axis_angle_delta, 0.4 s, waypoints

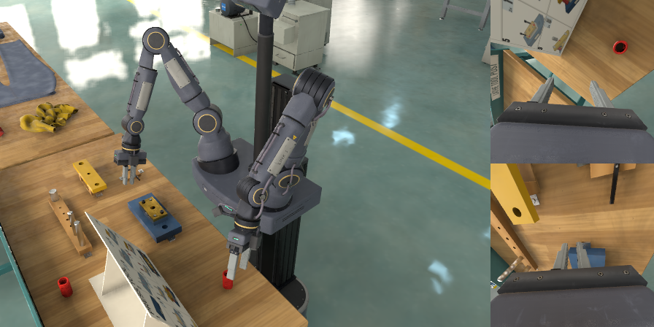R 373 -306 76, 31 15 -94, -94 16 -29, 15. L 398 363 181, 38 18 -91, -84 -33 -42, 70. Base. Camera 911 948 1087, -55 -60 -58, -75 66 2

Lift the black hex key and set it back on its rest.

right position: -7.9 -7.5 -3.1; rotation: 0.34 -0.85 0.40 15.3
left position: -0.1 0.0 0.0; rotation: 0.95 -0.27 0.18 0.1
base: 0.0 0.0 0.0
